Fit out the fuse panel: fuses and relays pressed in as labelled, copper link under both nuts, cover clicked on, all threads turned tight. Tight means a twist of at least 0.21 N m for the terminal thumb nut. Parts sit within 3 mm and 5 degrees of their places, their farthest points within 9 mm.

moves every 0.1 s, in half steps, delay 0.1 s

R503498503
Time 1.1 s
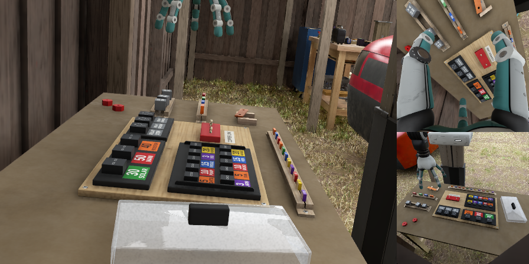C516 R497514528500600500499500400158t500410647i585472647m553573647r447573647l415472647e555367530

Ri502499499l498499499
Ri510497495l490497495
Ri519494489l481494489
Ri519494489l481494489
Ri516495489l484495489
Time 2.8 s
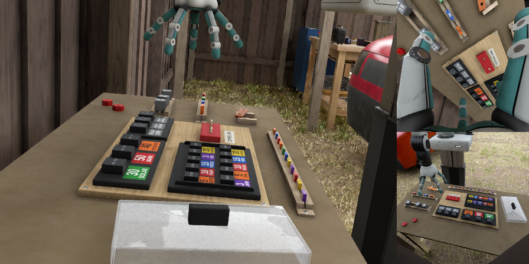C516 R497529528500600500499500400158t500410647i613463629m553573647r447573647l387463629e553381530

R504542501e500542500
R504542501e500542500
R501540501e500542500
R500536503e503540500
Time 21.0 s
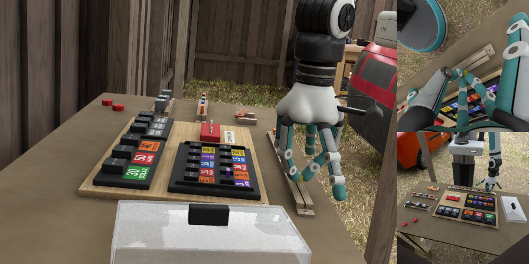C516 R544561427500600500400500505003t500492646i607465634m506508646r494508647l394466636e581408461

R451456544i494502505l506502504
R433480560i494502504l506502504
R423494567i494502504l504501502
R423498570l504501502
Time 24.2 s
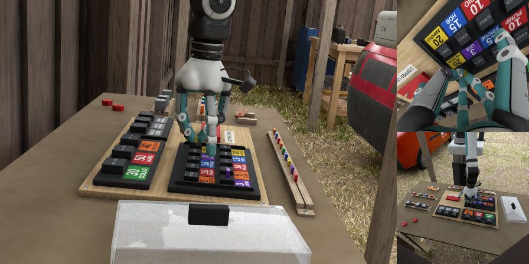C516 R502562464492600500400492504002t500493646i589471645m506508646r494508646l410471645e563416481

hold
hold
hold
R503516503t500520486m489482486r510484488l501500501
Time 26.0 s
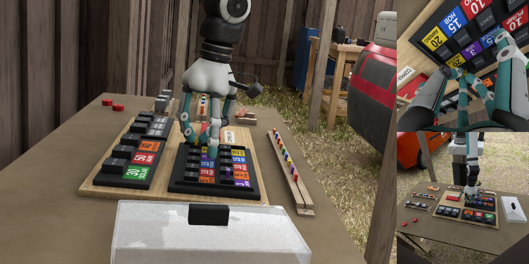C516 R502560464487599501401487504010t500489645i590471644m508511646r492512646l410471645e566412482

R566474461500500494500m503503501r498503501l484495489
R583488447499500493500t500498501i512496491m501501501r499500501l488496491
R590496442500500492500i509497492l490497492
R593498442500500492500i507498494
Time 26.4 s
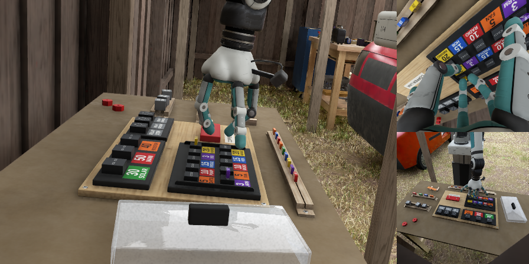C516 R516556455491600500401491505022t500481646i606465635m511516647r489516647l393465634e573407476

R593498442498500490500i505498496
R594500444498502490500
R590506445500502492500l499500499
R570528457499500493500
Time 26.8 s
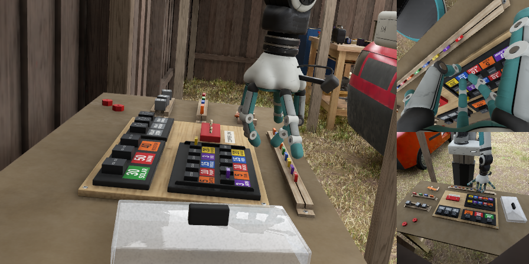C516 R536556442497600501400497505022t500481647i613463629m511515647r489515647l388464630e581404469

R548548471497500494500
R525550488499500496500
R508538497
R501522501
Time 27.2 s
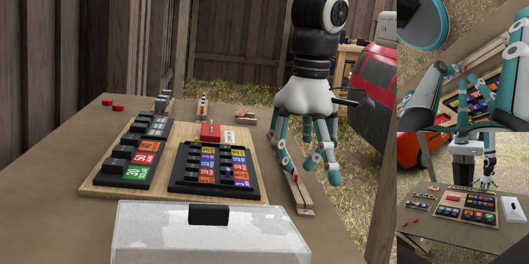C516 R545565436500600500400500505021t500481647i613463629m511515647r489515647l387464629e578410462

hold
hold
hold
Rt500503500m498497500r503497500
R501500501t500505500m497496500r504495500
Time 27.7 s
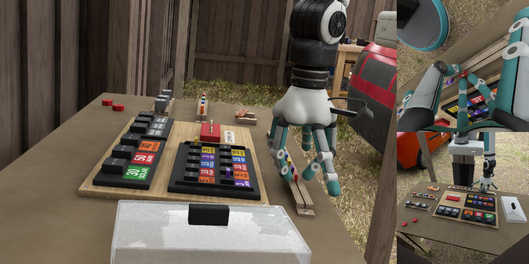C516 R545567436500600500400500505021t500481647i613463629m511515647r489515647l387464629e577411462

Rt500505500m497496500
Rt500505500m497495500r504495499
Rt500505500m497495500r504495499
Rt500505500m497495500r503495500
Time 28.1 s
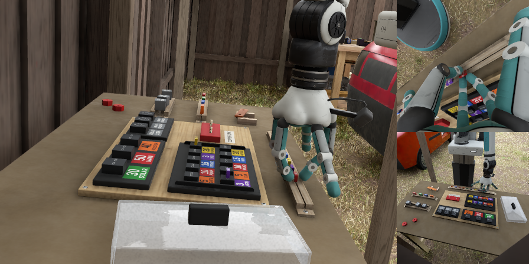C516 R545567436500600500400500505010t500487647i613463629m508511647r493510647l387464629e577411462

Rt500505500m496495500r504495501
Rt500501499m496495500r501499499
R503498503t500505496m496495496r504496496l501500501
R503494503t500510493i496501503m494493493r506493493l505502505
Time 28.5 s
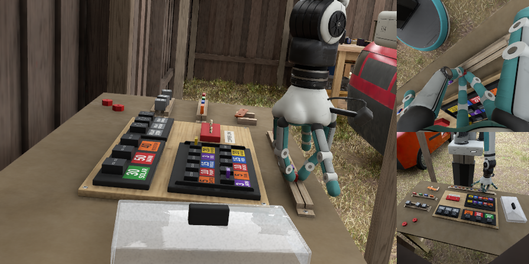C516 R545567436500600500400500505005t500489648i613463629m507508649r494508649l387464629e577411462

R503480503t500513492i493503506m492491491r508490492l506502505
R500462503i494502505l506502505
R486442500i494502505l506502505
R467436499i494502505l506502505
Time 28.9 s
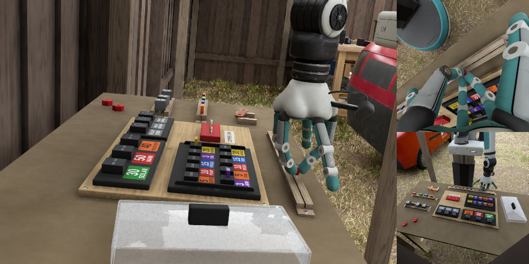C516 R544562436500600500400500505003t500491646i607465634m507507647r494507647l393466635e580406465

R436454496i494502505l506502504
R412480495i494502504l506502504
R400496494i494502504l506502504
R398498493i497501502m493492494l507502504
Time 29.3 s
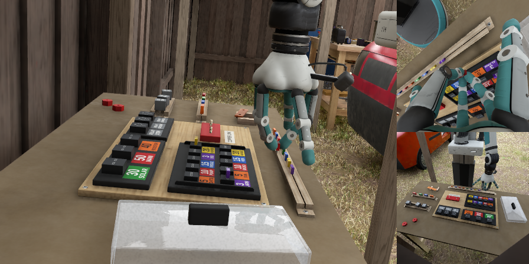C516 R529554435501600500400501505003t500491646i600467640m507507647r494507647l400468639e576408468

R398498493i496502502l507502504
R402498494
R414506494i497501502l504501502
R431516497499498501500i496501502l503501501
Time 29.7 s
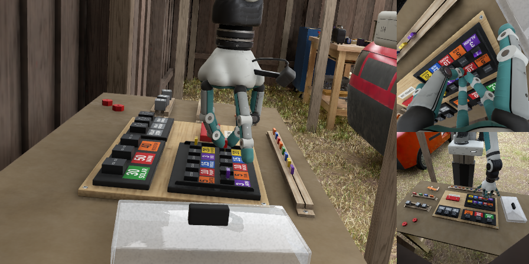C516 R508554433501600500400501505003t500491646i595470642m507507647r494507647l407470643e567418468

R459524499
R484524502i498501501l502501501
R497516500500500503500i498501501
R501506501
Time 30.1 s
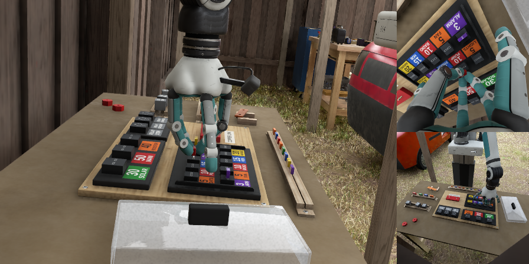C516 R500559433501600500400501505003t500491646i592470644m507507647r494507647l410471645e563424467

hold
R504500501
hold
hold
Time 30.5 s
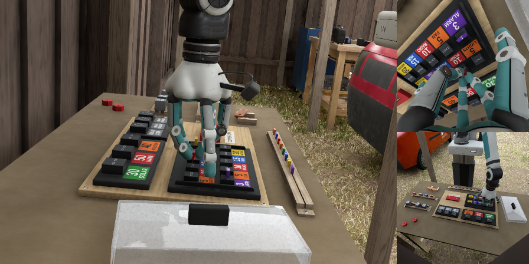C516 R500560433500600500400500505003t500491646i591471645m507507647r494507647l410471645e563424467

Ri498500500m493493494r508490492
hold
hold
R501502501t500517489i501500500m490489491r511486489l499500499
R501506501t500521486m487486489r513483486
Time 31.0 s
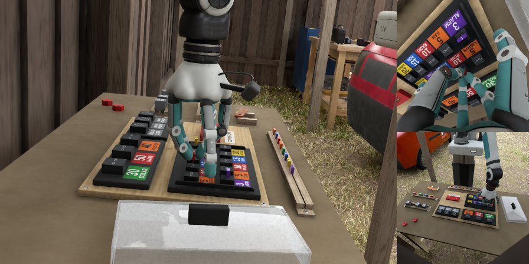C516 R500560433500600500400500505003t500491646i589471645m507508647r495507647l410471645e563424467

R503506503m487486488r513483485l500499500
R500504503i499500500m487485488r513482485
R500502503l501500501
R500504503
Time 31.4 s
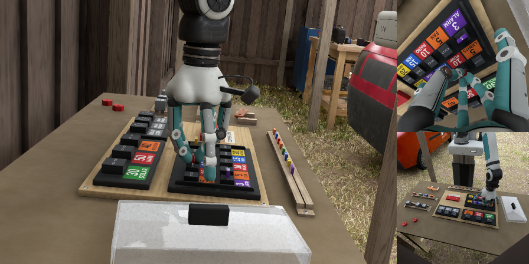C516 R500562433500600500400500505002t500492646i589471645m506508647r495507647l410470645e562425467

R504504501500500503500
R510506501500500506500
R511508503502500516500
R507512504502500524500
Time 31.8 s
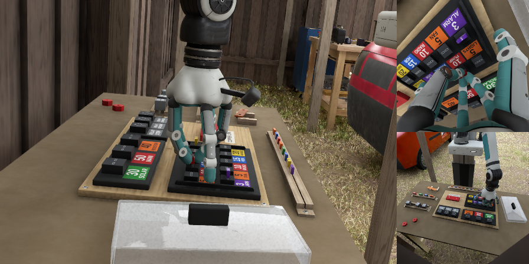C516 R500562433497600500400497505002t500492645i589471645m506508647r495507647l411471645e563424466

R506510503502500518500
hold
hold
hold
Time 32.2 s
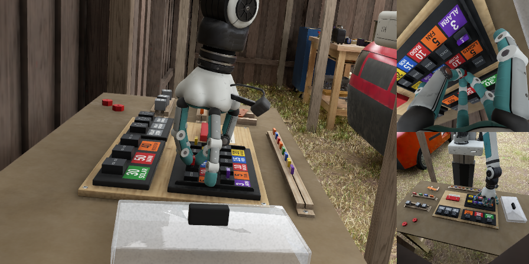C516 R500562433486599501401486504002t500492645i589471645m506508647r495507647l411471645e565422465

Rt501519486m488486488r514481484
R500508503
R501516504
R504522504
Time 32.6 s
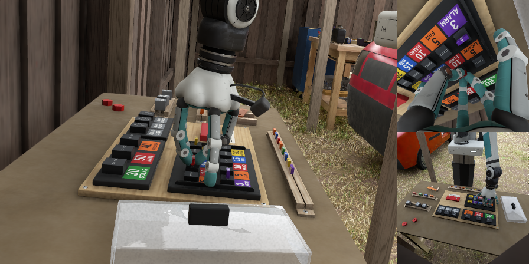C516 R500563433486599501401486504002t500493645i589471645m506508647r495508647l411471645e565422465

R504522504t501518488m487485487
R504520504500500500500t500519487m487483486r512483486
hold
hold
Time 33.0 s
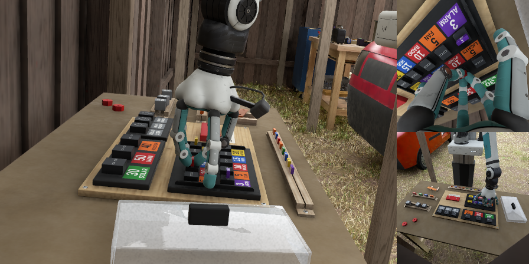C516 R500563433485599500401485505002t500493645i589471645m506508647r495508647l411471645e565422465

R503510503t500514491m490487490r509486490
R501502501t500505497m497495497r503495497
R501500501t500499500m501500500r500499500
R500498503r500501500
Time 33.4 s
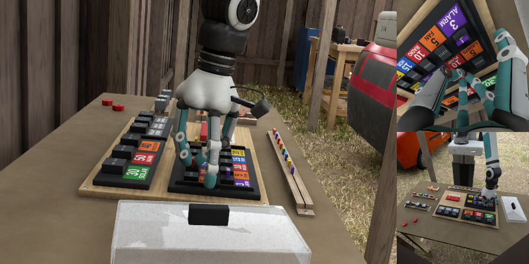C516 R500563433486599501401486505003t500492645i589471645m506509647r494508647l411471645e565422465

R500496503t500499500m501501500
R503492503r500501499
R506476503t500498499i502500499m501502499r498502499l498500499
R511462506t500493500i509497495m503505499r496505499l491497495
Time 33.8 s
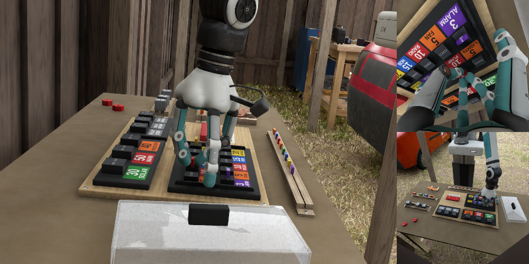C516 R500562433486599501401486504007t500490646i589471645m508510648r494510647l411471645e566421466

R538464512500500497500t500491501i513496493r496505500l487496492
R568476522499500493500t500493501i517494489m502504500l487496492
R588486527500500492500t500497501i514495490l487496491
R597494530500500492500i511496492l489496492
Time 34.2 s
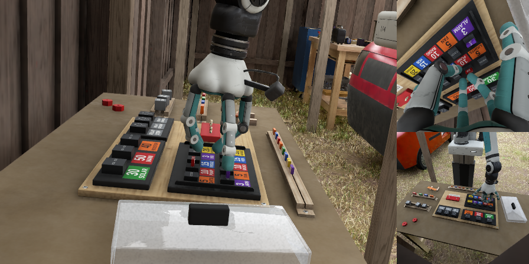C516 R510556436489599500401489505020t500482646i603466637m511514647r490515647l399467638e572412468

R601498531498500490500l491497493
R601500531498500490500i504499497
R602502530500500492500l497499497
R598508529500500492500i501500499
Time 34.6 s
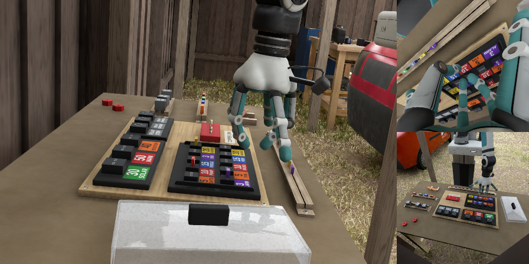C516 R531556442495600500400495505021t500482646i612463630m511515647r490515647l388464630e579405470

R572528523500500492500
R547546515
R523548508i502500498
R510536504500500497500
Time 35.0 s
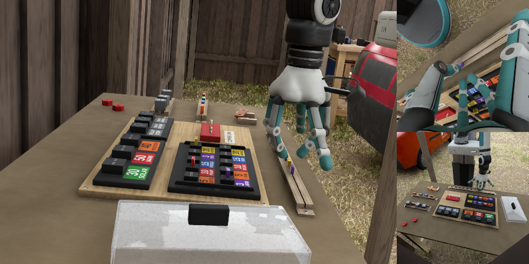C516 R545563446499600500400499504021t500482646i611464631m511515647r490515647l389464631e578407468

R503520503i503499497
R501508501l497499497
hold
Ri502499498
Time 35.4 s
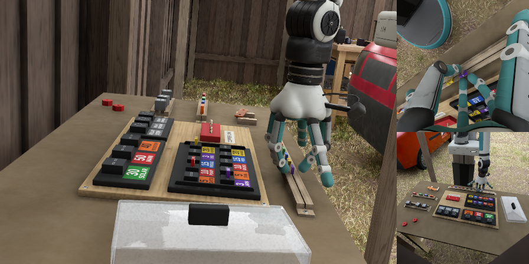C516 R545567446500600500400500505021t500482646i612464630m511515647r490515647l389464631e576409467

hold
hold
Rt500503500m498497500r502497500l499500499
R500498503500502500500t500504500m497496500r503495500
Rt500504500m497496500
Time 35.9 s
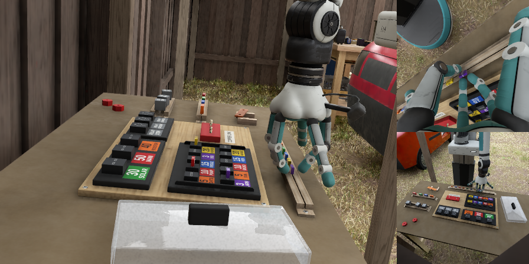C516 R545567446500600500400500505017t500484646i613463629m510513647r491513647l389464631e576409467

R501498501500500500500t500505500m497495499r503495499
Rt500504500m497495499r503495499
Rt500505500m497496500r503495500l498499498
Rt500505500m497496500r503496500
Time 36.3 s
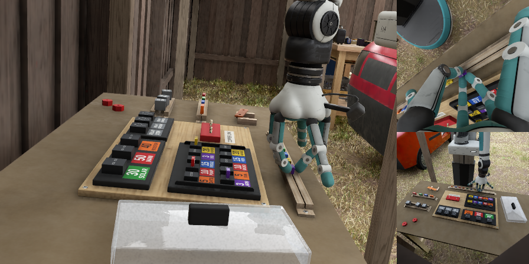C516 R545567446500600500400500505006t500488647i613463629m507509647r493508647l389464631e576409467

Rt500499500m496496500r502499500
R503498503t500504497i499500501m497497497r504496496l499500499
R503494503t500508494i496501503m495494494r506493494l502501502
R503478503t500513492i493502506m493492492r508491492l506502505
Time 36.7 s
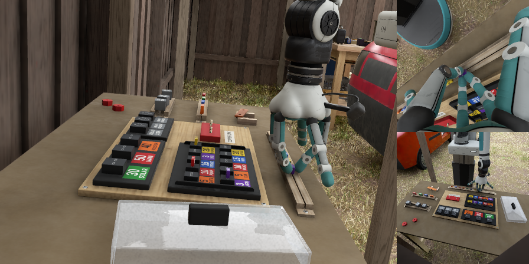C516 R545567446500600500400500505004t500489646i612463630m507507647r494507647l389464631e576409467

R500460503l508502506
R487444504t500511494i494502505l507502506
R468438507t500510494i494502505l506502505
R437456513i494502505l506502504
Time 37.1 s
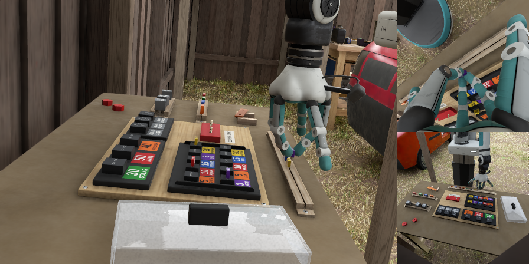C516 R542556446500600500400500505003t500490646i605466636m506507646r494507646l396466637e581403472

R413480518i494502504
R401494521i494502504l502501502
R400498520i497501502l505502503
R400498520500500503500i496502503l505502503
